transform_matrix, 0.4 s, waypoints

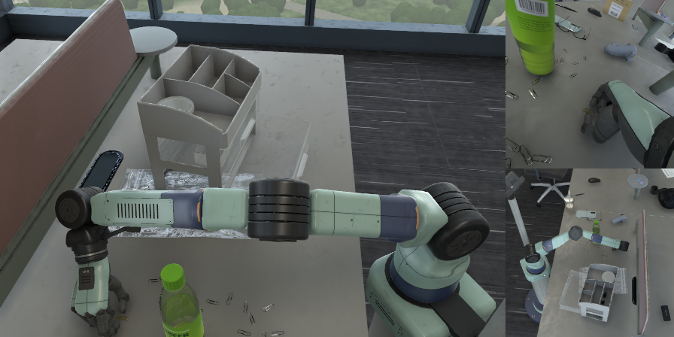R 175 644 -4, -17 -24 -96, -85 53 2, 7, tips 18 31 106, 18 63 108, 6 43 74, -10 40 66, -22 39 60. Camera -328 595 776, 68 -32 -66, -43 -90 0
matrix: -0.499 -0.849 -0.174 0.175 -0.815 0.528 -0.238 0.644 0.294 0.023 -0.956 -0.004; gripper: 0.007; thumb: 0.018 0.031 0.106; index: 0.018 0.063 0.108; middle: 0.006 0.043 0.074; ring: -0.010 0.040 0.066; little: -0.022 0.039 0.060

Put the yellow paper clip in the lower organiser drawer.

matrix: -0.511 -0.842 -0.177 0.175 -0.809 0.540 -0.234 0.644 0.293 0.023 -0.956 -0.008; gripper: 0.003; thumb: 0.018 0.036 0.106; index: 0.019 0.058 0.108; little: -0.021 0.039 0.060
